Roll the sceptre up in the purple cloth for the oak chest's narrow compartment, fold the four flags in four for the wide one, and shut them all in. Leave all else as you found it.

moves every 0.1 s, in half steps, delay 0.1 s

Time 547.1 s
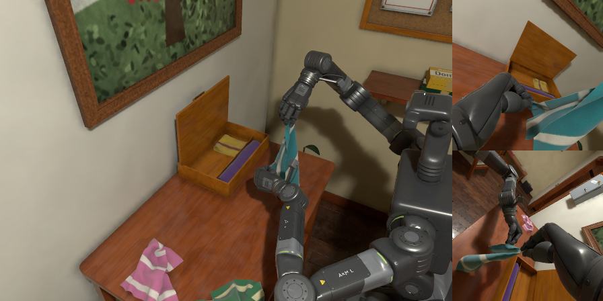C538 R558660490475597501450488414000t513544625i523551626m504551628r487547622l473549610e632662542 L540700475523540589597501474000t512457625i519450625m504452626r488453622l472451609e543692349

R505504510496532496500 L501484486486502507500
R505506510496534496500 L499486486486504507500
R507506510496532496500 L499486488484504505500
R507506512496532496500 L499484488484502505500
R505506512496534496500 L503484488484502507500
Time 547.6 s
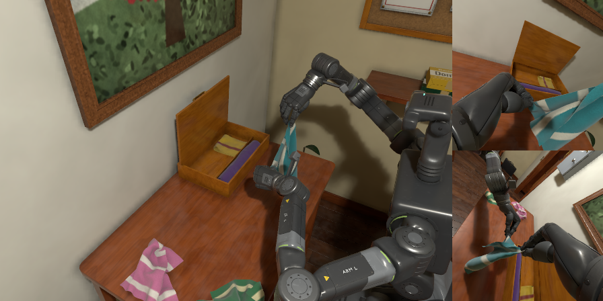C538 R559662494480598504427488433000t514545625i523551626m504551628r487547622l473549610e638661545 L539697471523553581596502472000t512457625i519450625m504452626r488453622l472451609e543684348

R505506510496532496500 L503484488486502507500
R507506508496532496500 L501484488486502505500
R509506511494532496500e518488503 L501482488484504507500
R509508511494532498500 L503480488481506509500
R509512513494532498500 L505478488477508511500
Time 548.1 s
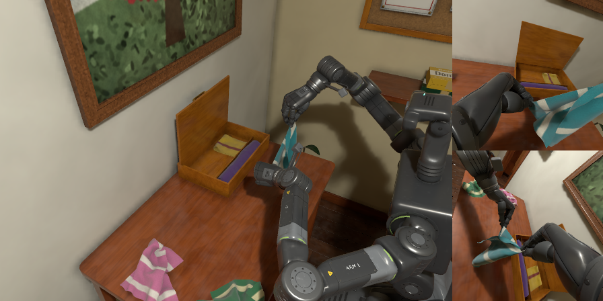C538 R560664497486599505410489458000t514545625i523552626m504551628r487547622l473549610e642658546 L539694468521565572595503469000t512457625i519450625m504452626r488453622l472451609e543677348

R511514513492532498500 L507478488475508513500
R511514513490532497500 L507474488473510514500
R513514513490532497500 L507472486473510514500
R513514513492530498500 L509472487473510514500e503456516
R513514511492530498500 L509472487473510514500e505454520
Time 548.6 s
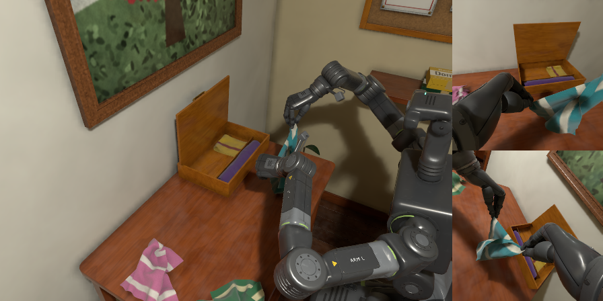C538 R563668500489599501401489487000t514545625i523552626m504551628r487547622l473549610e646658548 L540689464518582554592506461000t512457625i519450625m504452626r488453622l472451609e543667351

R513514511490532497500 L509474489473510514500
R513512509492532498500 L511474489475512514500
R514516507492530496500 L513478487473512514500
R516516505492528498500 L513476487473510514500
R522518501496524500500 L517474483475512516500
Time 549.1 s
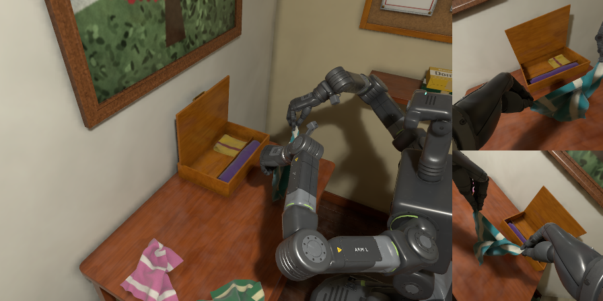C538 R566673502491600496402492516000t515545625i523553626m504551628r487547622l473549610e648658549 L542683460511594532587507450000t512457625i519450625m504452626r488453622l472451609e545657356

R524520495498518500500 L521472481477514517500
R522516493498512500500e514498503 L521476481479512515500
R516510493498508500500 L515484487485508509500e509476511
R508504496500504500500 L506494492492504505500
R504498498500502500500 L502494496
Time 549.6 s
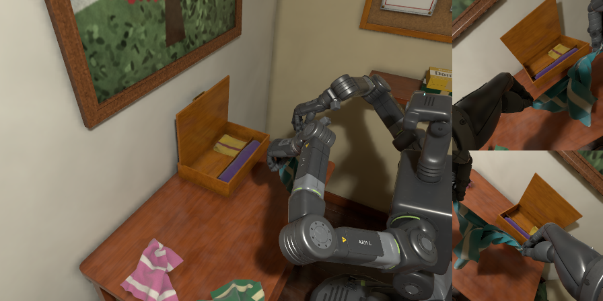C538 R571678502490599494405493531000t515545625i523553626m504551627r487547622l473549610e652658550 L546678456501599512580506441000t512457625i519450625m504452626r488453622l472451609e547650360

R502500498
hold
hold
hold
R502498498
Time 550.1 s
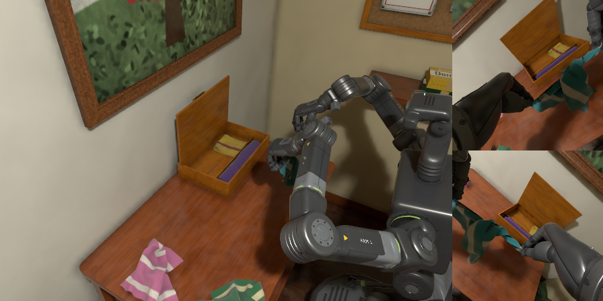C538 R571678502490599494406493532000t515545625i523553626m504550627r487547622l473549610e652658550 L546678455500599511580507440000t512457625i519450625m504452626r488453622l472451609e547649360

R502498496 L502498498
hold
hold
hold
hold
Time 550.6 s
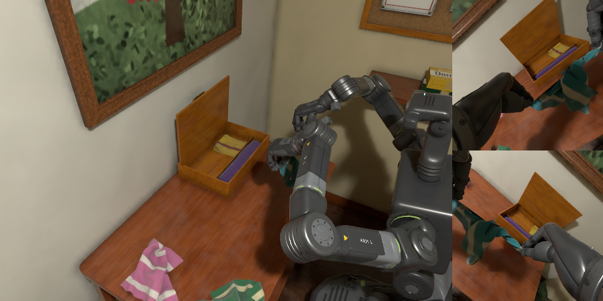C538 R571678501490599494406493532000t515545625i523553626m504550627r487547622l473549610e652658550 L546678455500599511580507440000t512457625i519450625m504452626r488453622l472451609e547649360

hold
hold
hold
hold
hold
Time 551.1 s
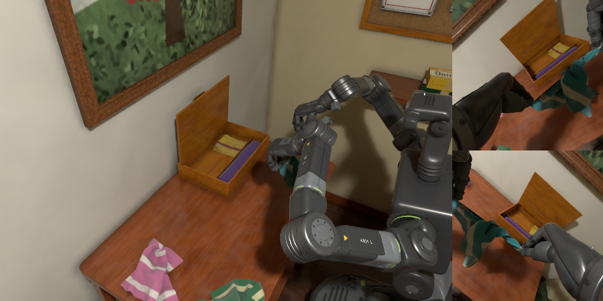C538 R571678501490599494406493532000t515545625i523553626m504550627r487547622l473549610e652658549 L546678456500599511580507440000t512457625i519450625m504452626r488453622l472451609e547649360

hold
hold
hold
R498502496494504502500 L496494500498498502500
R494506494488506505500 L492488502494496504500
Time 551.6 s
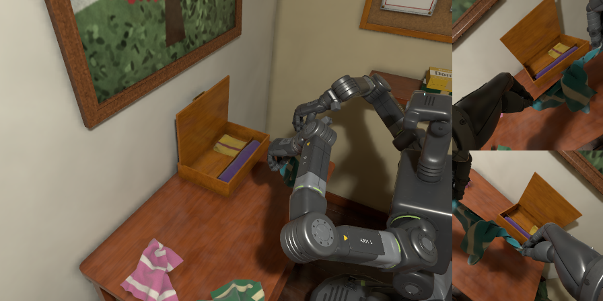C538 R571678501490599494406493532000t515545625i523553626m504550627r487547622l473549610e652658549 L546678455500599511580507440000t512457625i519450625m504452626r488453622l472451609e547649360

R489512491481510509500 L486482503490494507500
R487516491477514511500 L482478505487494509500
R485520487473514512500 L480476507487492511500
R485518487473514512500 L478476507487492511500
R487518485473514512500 L478476505487492511500
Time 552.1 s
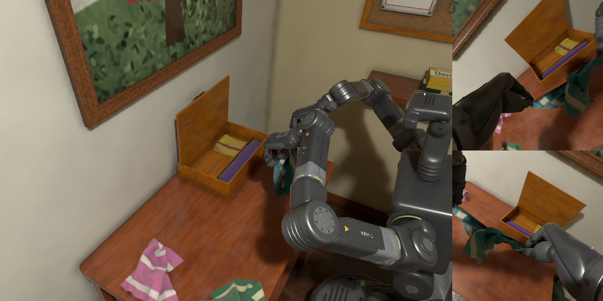C538 R567682499482596478410492542000t515545625i523552626m504550627r487547622l473549610e652663551 L541673456493600502583507444000t512457625i519450625m504452626r488453622l472451609e548644366

R485518485473516512500 L478476505487492511500
R485518485471516512500 L480476507485492511500
R483518485473516512500 L480478507485492509500
R481520485475516514500 L479480509485492509500
R479522483479518517500 L481482509485492511500
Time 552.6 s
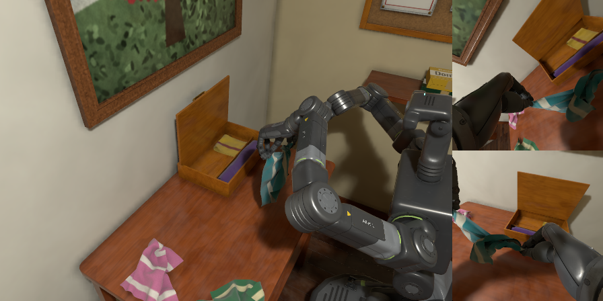C538 R562686495467585459417495556000t515545625i523552626m504550627r487547622l473549610e653670553 L535668458485598489586508449000t512457625i519450625m504452626r488453622l472451609e551639374

R479522481481520517500 L483482509485494511500
R479520479481520517500 L484482507483494509500
R477520479481522517500e476522495 L484484507483494509500
R475520478481522519500 L483486509483494509500
R475520478483522519500 L485486509485494509500
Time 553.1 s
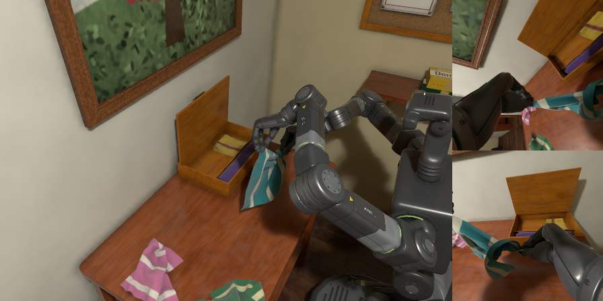C538 R555692490447570452430495571000t515545625i523552626m504550627r487547622l473549610e649677552 L530663460478594473588508454000t513457625i519450626m504452626r488453622l472451609e554634384

R477522477483522517500 L485488509485494509500
R477520477483522517500 L485488509483494509500
R475518476483522517500 L487488509483494509500
R472520472483522519500 L487488509483494509500
R468522466487522521500 L485488509485494509500
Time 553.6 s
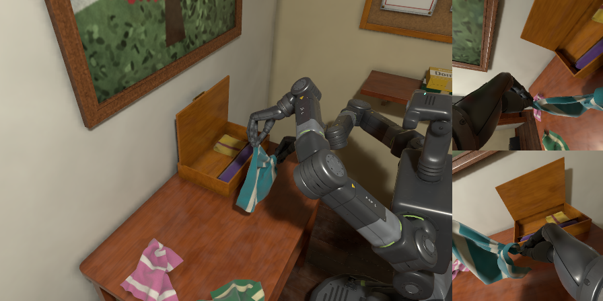C538 R548697485428553455445498584000t515545625i523552626m504550627r487547622l473549610e639687549 L525660463473587459590508457000t513457625i519449626m504452626r488453622l472451609e558632394

R462522460489524521500e429564448 L483490509486496507500
R459522453491524521500e426584433 L484490507486496507500
R459522451493526520500e433596420 L486492505486496507500e518498533
R461520454493526520500e445596412 L490494507488496507500
R470514462493520518500e465578424 L494492506490496505500
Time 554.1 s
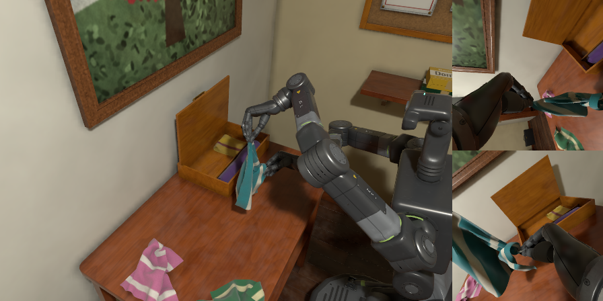C538 R537703475412534467465499594000t515545625i523552626m504550627r487547622l473549610e621706534 L521658465470578446591508460000t513457625i519449626m504452626r488453622l472451609e562631403

R480512473495514514500e480560441 L496496504492498504500
R489506485498508508500e490532467 L498496502496500504500
Re497512488
L502498498
hold
